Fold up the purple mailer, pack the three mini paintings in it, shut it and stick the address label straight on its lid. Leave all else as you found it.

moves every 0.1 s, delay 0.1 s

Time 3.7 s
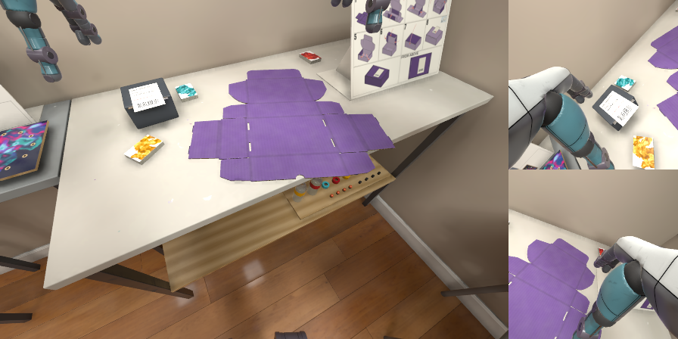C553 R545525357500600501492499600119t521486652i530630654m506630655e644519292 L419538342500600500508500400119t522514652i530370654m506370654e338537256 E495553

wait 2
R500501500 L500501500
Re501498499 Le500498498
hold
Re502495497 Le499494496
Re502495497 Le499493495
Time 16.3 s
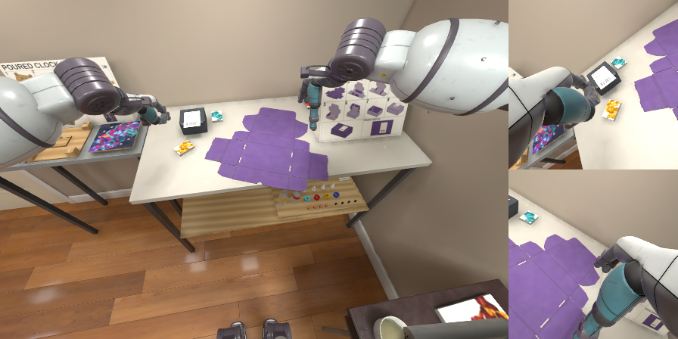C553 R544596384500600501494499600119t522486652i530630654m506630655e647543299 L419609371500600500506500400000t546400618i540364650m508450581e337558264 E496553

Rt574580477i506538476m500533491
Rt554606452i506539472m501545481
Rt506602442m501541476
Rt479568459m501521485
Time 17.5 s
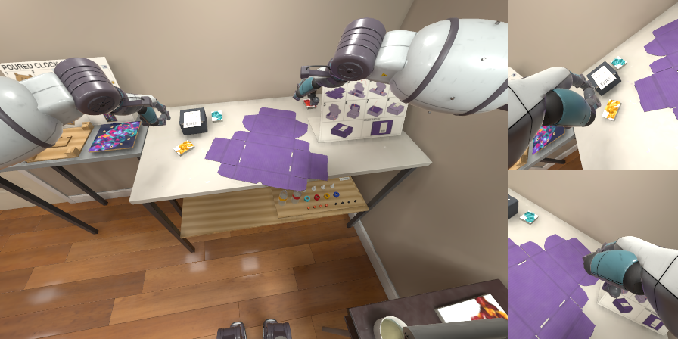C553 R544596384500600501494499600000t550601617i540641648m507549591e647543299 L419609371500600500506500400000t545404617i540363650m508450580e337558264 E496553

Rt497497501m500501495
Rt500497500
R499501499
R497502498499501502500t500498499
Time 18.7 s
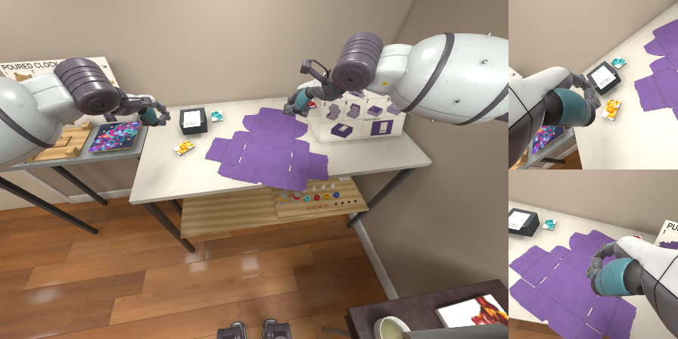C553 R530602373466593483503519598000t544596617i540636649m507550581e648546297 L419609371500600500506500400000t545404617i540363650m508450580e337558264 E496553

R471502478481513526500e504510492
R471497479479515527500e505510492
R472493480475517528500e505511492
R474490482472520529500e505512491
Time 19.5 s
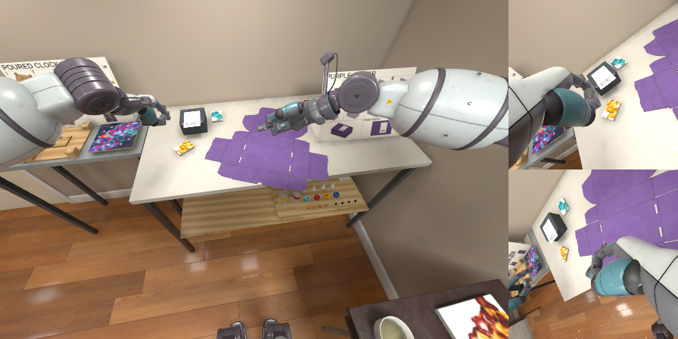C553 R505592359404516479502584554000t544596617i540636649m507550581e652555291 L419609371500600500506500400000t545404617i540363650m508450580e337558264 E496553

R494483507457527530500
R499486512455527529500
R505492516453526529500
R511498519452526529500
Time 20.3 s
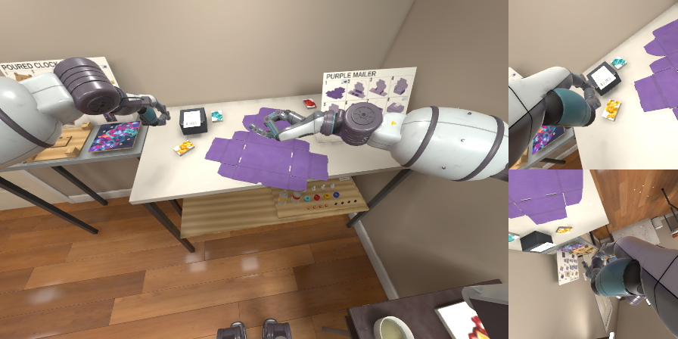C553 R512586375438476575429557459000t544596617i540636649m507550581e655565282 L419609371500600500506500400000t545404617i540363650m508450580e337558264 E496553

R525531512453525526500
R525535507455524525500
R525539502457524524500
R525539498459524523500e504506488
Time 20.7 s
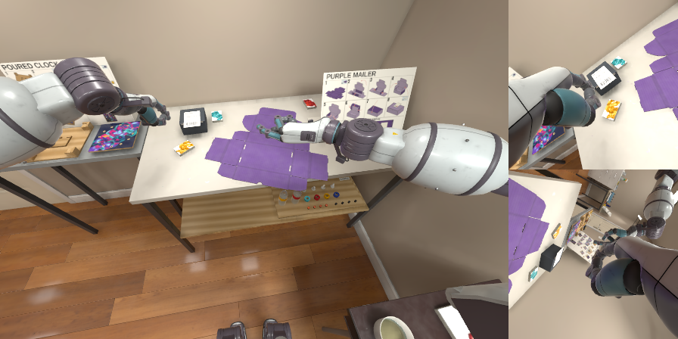C553 R524602380472520594404497472000t544596617i540636649m507550581e657569277 L419609371500600500506500400000t545404617i540363650m508450580e337558264 E496553

R523540494461523521500e503504490
R521539491463522520500e503505490
R519538487466522518500e503505491
R517535485469521516500
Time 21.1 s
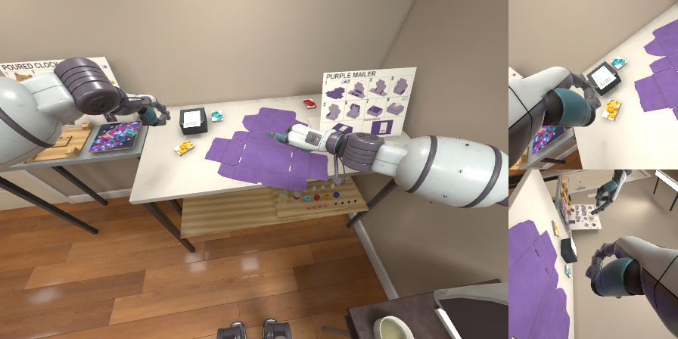C553 R534621377487564576409462517000t544596617i540636649m507550581e658571272 L419609371500600500506500400000t545404617i540363650m508450580e337558264 E496553

R515532484471520514500
R513528483474519512500
R511526483477517510500
R510522484481515509500
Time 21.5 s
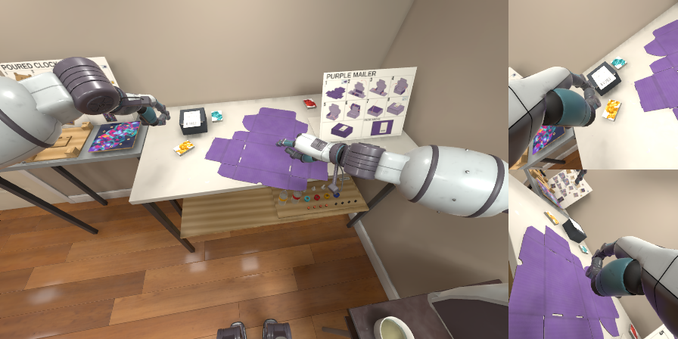C553 R541635368489588547429460558000t544596617i540636649m507550581e660572268 L419609371500600500506500400000t545404617i540363650m508450580e337558263 E496553

R508518486483513507500
R506514488486511506500
R505511490490508504500
R504509492493505502500
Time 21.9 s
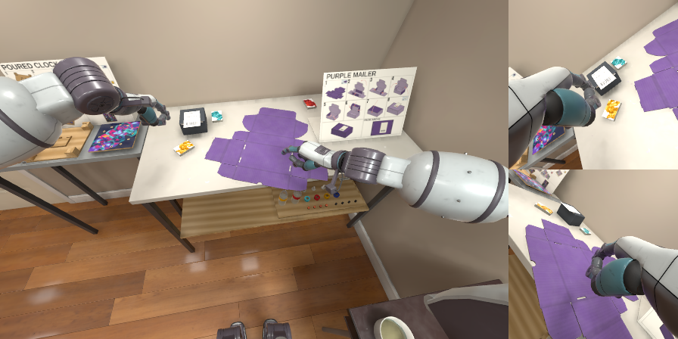C553 R544643362486595528445469578000t544596617i540636649m507550581e660573266 L419609371500600500506500400000t545404617i540363650m508450580e337558263 E496553

R502504496496503501500
R501502499498502501500
R500500500
hold
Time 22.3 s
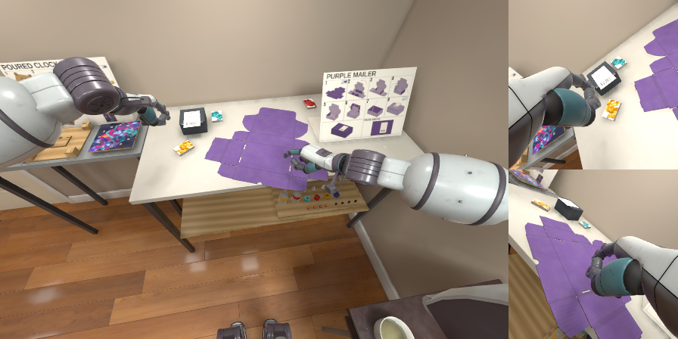C553 R545645360485596523449472582000t544596617i540636649m507550581e660573265 L419609371500600500506500400000t545404617i540363650m508450580e337558264 E496553

hold
L514508508500507500500
L527516517500514499500
L534521522499517499500
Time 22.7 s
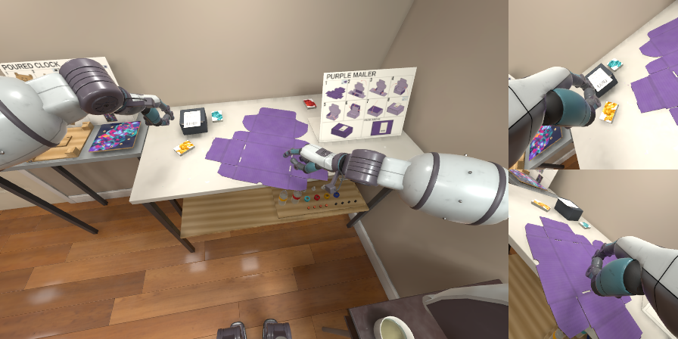C553 R544644360485596523449472581000t544596617i540636649m507550581e661573266 L423611373500600500499500400000t545404617i540363650m508450580e338559266 E496553

L534520523499517498500
L534519523500518498500e517510527
L534519523500518498500e518509527
L534519524500517498500e521511528
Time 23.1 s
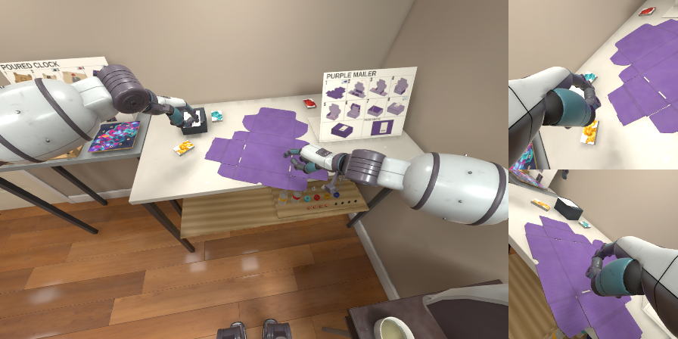C553 R544645360485596523449472581000t544596617i540636649m507550581e660573265 L438620382502600498474498404000t545404617i540363650m508450580e345564277 E496553

L535520524500517498500e523512529
L536520525500517498500
L536520526500517498500
L536519527501517498500
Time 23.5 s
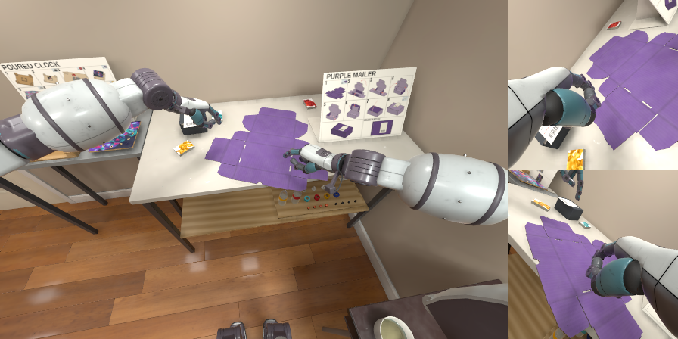C553 R544645360485596523449472581000t544596617i540636649m507550581e660573266 L453628393503600496450498413000t545404617i540363650m508450580e355569290 E496553

R500504501 L537520527501517499500
R499522506 L537520527500517499500
R499540511 L537520528500517498500
R498545511500499500500 L534522528500517498500
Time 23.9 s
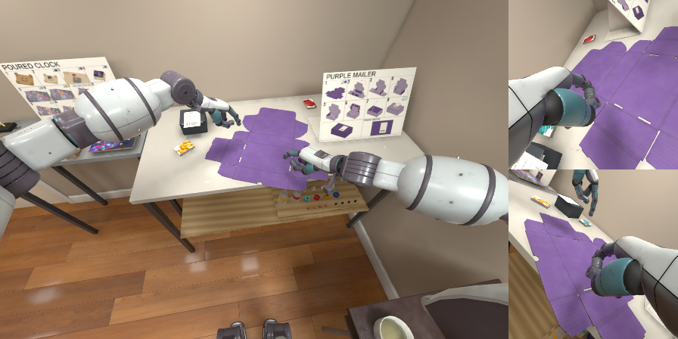C553 R544651362485596523449472582000t544596617i540636649m507550581e660575267 L469637405504600495430499429000t545404617i540363650m508450580e370575304 E496553

R499540509 L531524527500516499500e543512526
R499532505 L527529526501515499500e546513524
R499524501 L523535524501515499500
R500513500 L517538520500513499500
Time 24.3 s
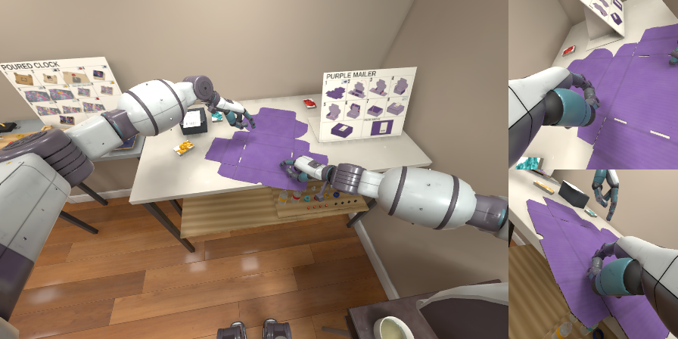C553 R544667365485596523448473581000t544596617i540636649m507550581e655585268 L481648416504600493415500448000t545404617i540363650m508450580e389581315 E496553

L512536515500510499500
R500505500 L505530509501505500500
Ri500497502 L501524504
L499512502
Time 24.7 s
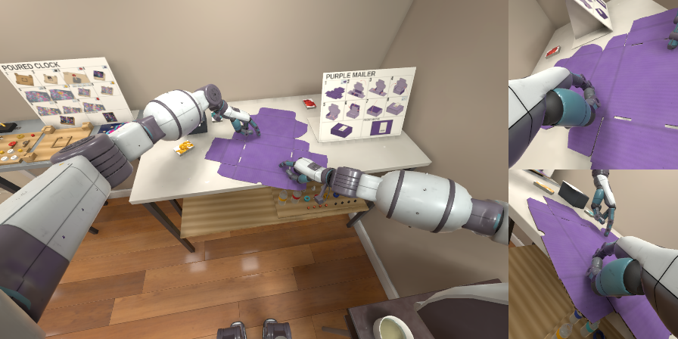C553 R544668365484595525449470580000t544596617i540639648m507550581e654587267 L485662421505600492409501459000t545404617i540363650m508450580e406589320 E496553

Ri500496502 Li500501500
Ri500495502 L500504500
hold
Ri500494502 L499504500499501501500i499502501
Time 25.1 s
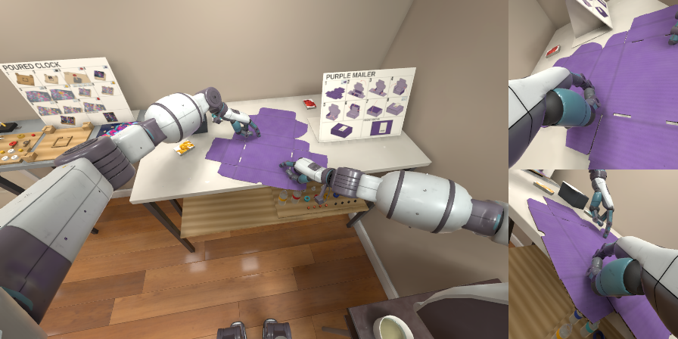C553 R544668366484595525449470580000t544596617i540639649m507550581e654587268 L486664422506600493409503459000t545404617i541363649m508450580e407590320 E496553

R497504498 L492504497499503502500
R495505495i500493503 L486504493498505502500
R493504494 L481504492498506503500i500505502e491496499
R491504493i502491503 L479503491498506503500i500507503e490495499
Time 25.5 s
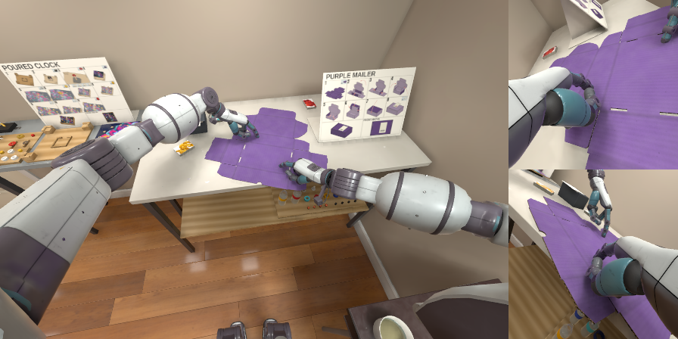C553 R543668364484595525449470581000t544596617i538640648m507550581e654588267 L482664420506600492407502463000t545404617i540359648m508450580e406591319 E496553

R491504494i503491503 L479503492498506503500e491496498
R492504495i503490503 L480503492498507502500i500510504e494497499
R493504496i503490504 L481503493498507502500
R493504497 L481503494498506503500i500510503
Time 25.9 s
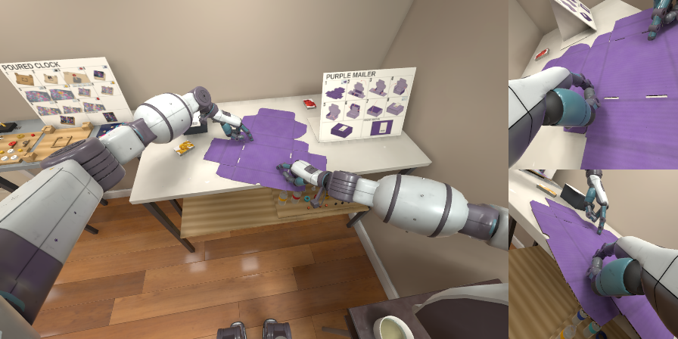C553 R540668363484595525449470581000t544596617i540638649m507550581e653590267 L475664417504599491404502472000t545404617i540360648m508450580e402589318 E496553

R493505498i502490504 L482503495497506503500i499510503
R493505499 L482503496497507503500i499511504
R492505499 L482504497498507503500
R492505500i501491503 L482504497498507504500i499510504
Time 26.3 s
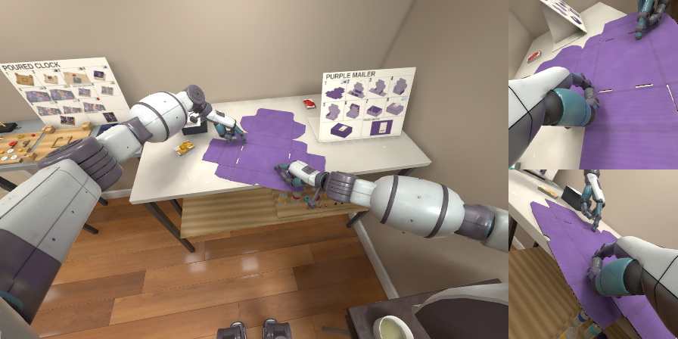C553 R538668362483595526450469581000t544596617i540637650m507550581e652591268 L469663415503599488402501479000t545404617i540362649m508450580e401589318 E496553

R491506501 L481504497498506504500
R492506502i501492502 L483504497498506504500i499510503
R495506502 L488505499i499510503
L494505500
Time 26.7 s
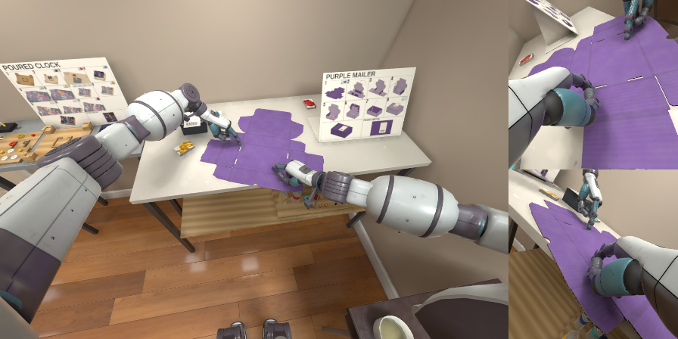C553 R535668363483595526449469581000t544596617i541635650m507550581e651593269 L462663414502599487401500488000t545404617i540363650m508450580e401588319 E496553

hold
Ri500494502
L495504499500500503500
R499504501i500495502 L491497495501494503500i499511503
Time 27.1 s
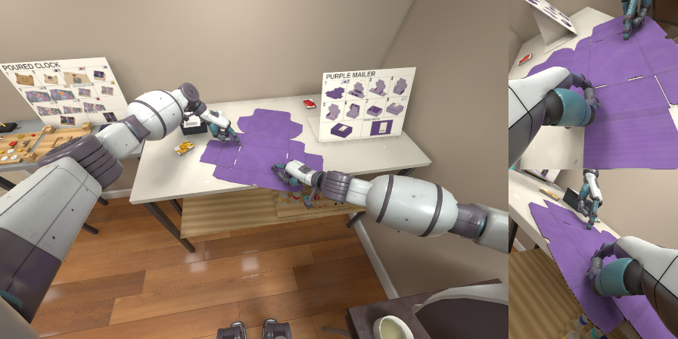C553 R534668363483595526449469580000t544596617i541635650m507550581e651593269 L462663414501599486401500489000t545404617i540363649m508450580e401588319 E496553

R499503501 L486489492503486502500e455496478
R499503500i499495502 L482488491504482501500
L482490493505482500500i500495499
Ri499497501 L483496496505482499500i501491498
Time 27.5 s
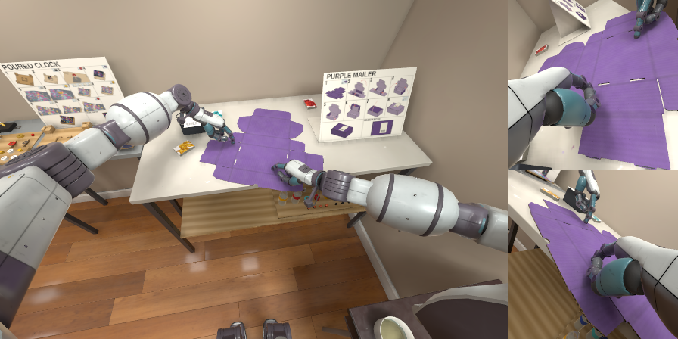C553 R535667362483595525449470580000t544596617i541634650m507550581e651593269 L456659410502600491405499469000t545404617i539374652m508450580e388587312 E496553

L483500499505482499500
Ri500497501 L483502501505482498500i501495498
Ri499497501 L483502501505482498500i500498499e475497479
Ri499498501 L483503500504481498500
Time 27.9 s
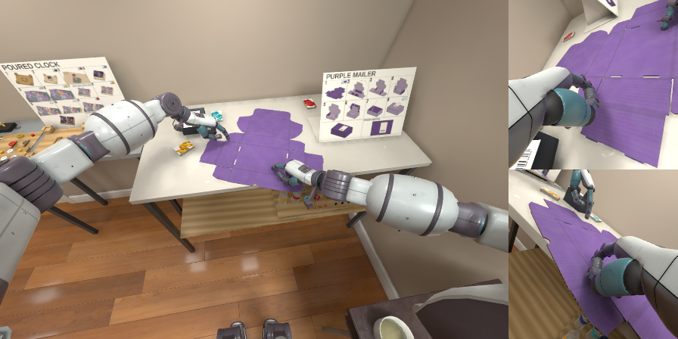C553 R534667362483595525449470580000t544596617i541634650m507550581e651593269 L449659410505600499416504445000t545404617i540364650m508450580e374587302 E496553

L485503501505482499500
L489507500504484499500
Ri500498501 L492509500504487499500
Ri500498501 L494515499502493499500
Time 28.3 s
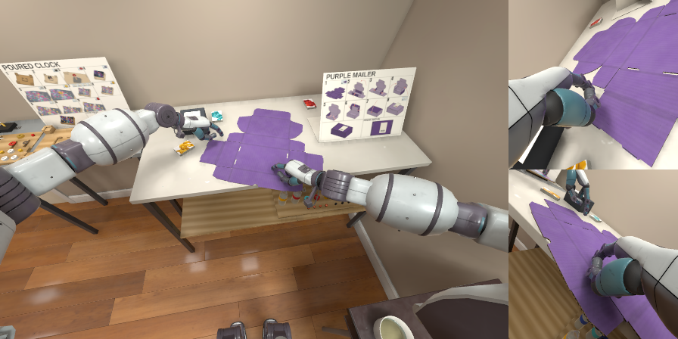C553 R534667363484595525448470580000t544596617i540635650m507550581e651593269 L444660411506600506433509426000t545404617i540364650m508450580e366586295 E496553

L496519497
Ri500499501 L494514488501500500500
R500504500 L490506478
L488502476e482494482
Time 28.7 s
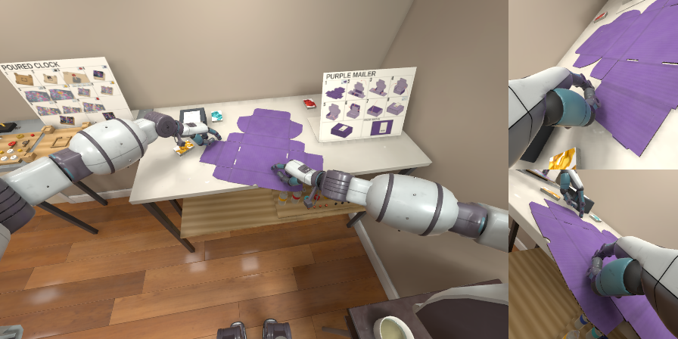C553 R534667362484595525448470580000t544596617i540636650m507550581e651593269 L442665408507599508436510424000t545404617i540363649m508450580e364588290 E496553

R500503498i499498501 L490502479
R500503498 L491502482i501503501
L491503483i501504502
R500503499 L491502483i501505502
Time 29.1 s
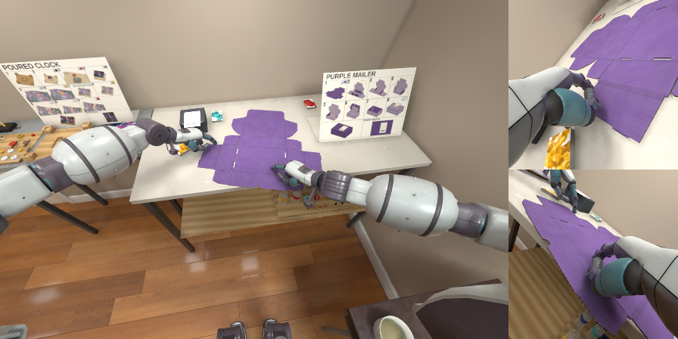C553 R534668362484596525448471580000t544596617i540638649m507550581e651593269 L437665399507599509436512424000t545404617i540361648m508450580e357586283 E496553

L491502483i500506502
R500503498 L492502483i500506502
Ri500496501 L492503483i500506502
L493503482
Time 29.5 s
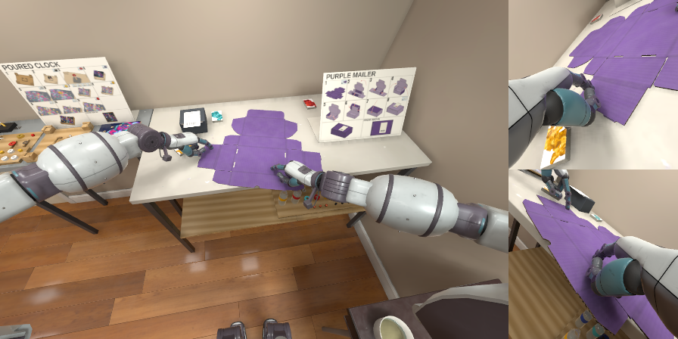C553 R534668361484596525449471581000t544596617i540639649m507550581e651593269 L434665392507599509436512424000t545404617i540363649m508450580e352585277 E496553

R500503498i500495501 L493503482
Ri500492502e500497504 L494503481i499506502
R500502498i500491503 L494503482
R500502498499500498500 L497503489
